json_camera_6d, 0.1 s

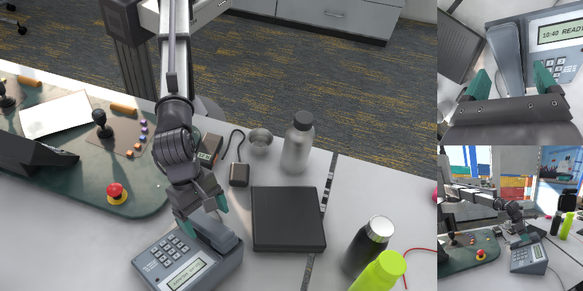R -29 157 803, 31 83 46, -76 51 -41, 80. Base. Camera 843, 0 -63 -78
{"arm": {"position": [-0.029, 0.157, 0.803], "rotation": [0.576, 0.215, -0.789, -0.755, 0.509, -0.413], "gripper": 0.080}, "base": [0.000, 0.000, 0.000]}

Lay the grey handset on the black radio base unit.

{"arm": {"position": [-0.029, 0.175, 0.826], "rotation": [0.577, 0.217, -0.788, -0.755, 0.509, -0.413], "gripper": 0.080}, "base": [0.000, 0.000, 0.000]}
